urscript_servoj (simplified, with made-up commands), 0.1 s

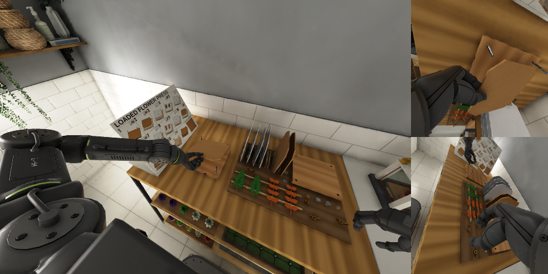R joints 117 95 -121 126 104 -55 -31, 382 -300 986, 0 0 -100, 54 84 0, 30, tips 13 18 105, 19 61 105, 5 60 106, -9 34 55, -18 33 50. L joints 64 80 -92 128 52 -27 -141, 469 224 921, 85 -50 -15, 23 10 97, 0, tips 13 -34 105, 18 -45 106, 5 -44 104, -9 -36 47, -19 -35 43. Torso joints 726. Base. Head 26 43. Camera 127 36 1402, 66 32 -68, 44 -90 0
right: servoj([2.0435, 1.6534, -2.1039, 2.2033, 1.8186, -0.9649, -0.5465])
right: rq_move(160)
right: set_thumb([0.013, 0.018, 0.105])
right: set_index([0.019, 0.061, 0.105])
right: set_middle([0.005, 0.060, 0.106])
right: set_ring([-0.009, 0.034, 0.055])
right: set_little([-0.018, 0.033, 0.050])
left: servoj([1.1169, 1.3952, -1.6071, 2.2271, 0.9069, -0.4798, -2.4575])
left: rq_move(255)
left: set_thumb([0.013, -0.034, 0.105])
left: set_index([0.018, -0.045, 0.106])
left: set_middle([0.005, -0.044, 0.104])
left: set_ring([-0.009, -0.036, 0.047])
left: set_little([-0.019, -0.035, 0.043])
set_torso([0.726])
set_base([0.000, 0.000, 0.0000])
set_head([0.4517, 0.7502])

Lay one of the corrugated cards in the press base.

right: set_index([0.019, 0.061, 0.106])
right: set_little([-0.017, 0.033, 0.050])
left: servoj([1.0381, 1.3529, -1.6222, 2.1635, 0.7901, -0.4124, -2.3910])
left: set_thumb([0.018, -0.055, 0.095])
left: set_index([0.017, -0.031, 0.099])
left: set_middle([0.005, -0.038, 0.100])
left: set_little([-0.018, -0.035, 0.043])
set_base([0.000, 0.000, -0.0002])
